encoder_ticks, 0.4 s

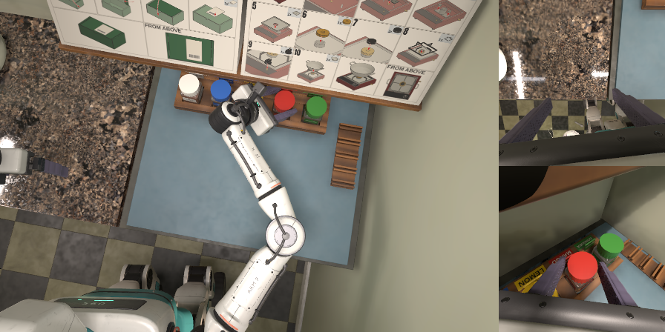R joints 95 38 -94 70 48 -89 88, 676 -426 130, 40 -60 -69, -83 -56 0, 69. L joints 116 34 -80 87 -68 114 -120, 440 175 279, 0 0 -100, 0 -100 0, 128. Torso joints 372. Base. Camera 332 -328 1158, 15 0 -99, 2 -100 1
3127,2475,978,2841,2593,1038,3054,69,3370,2438,1134,3042,1278,3349,681,128,372,0,0,2048

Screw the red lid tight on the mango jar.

3141,2635,972,3009,2621,1218,2867,69,3370,2438,1134,3041,1278,3350,681,128,371,0,0,2048
